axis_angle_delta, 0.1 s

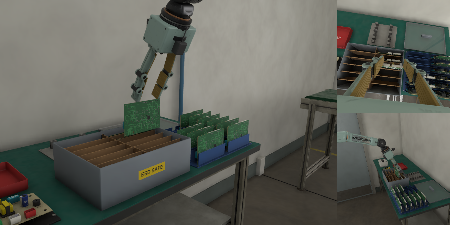R 1166 138 992, 45 1 -89, 1 -100 -1, 74. Base. Camera 464 761 1160, 68 -69 -24, -71 -70 2

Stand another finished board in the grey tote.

position: 0.0 -0.1 -0.8; rotation: -0.86 -0.52 0.00 0.7; gripper: 6.6
base: 0.0 0.0 0.0
